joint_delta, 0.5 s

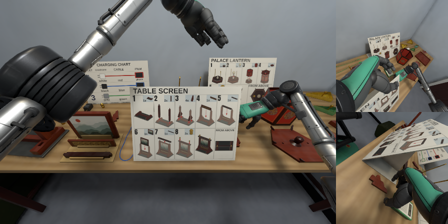R joints 51 39 -11 69 78 -103 -85, 551 -341 866, 9 1 -100, 2 100 1, 38, tips 15 10 124, 15 83 125, 6 44 74, -10 40 66, -22 39 60. L joints 105 -2 -51 45 93 -76 43, 579 -164 1210, -44 -65 -62, -89 42 19, 33, tips 15 -23 124, 24 -71 125, 6 -70 125, -10 -40 66, -22 -39 59. Torso joints 215. Base. Head 0 30. Camera 161 0 1275, 77 0 -63, 0 -100 0

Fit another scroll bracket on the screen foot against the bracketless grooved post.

R469501507530507507507501t500499500i500500500m500500500r500500500l501500499 L500500500501500500501501t500501500i500499500r500500500l500500499 B500500500
